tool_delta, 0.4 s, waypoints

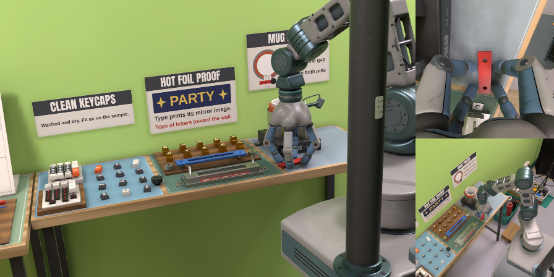R 190 483 1258, 0 100 0, -29 0 -96, 46, tips 0 -33 158, 32 0 158, 0 33 158, -32 0 157. Camera 1351, -2 31 95, 100 7 0

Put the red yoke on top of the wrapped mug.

R500500499500500499490t500505500i495500500m500495500r505500500
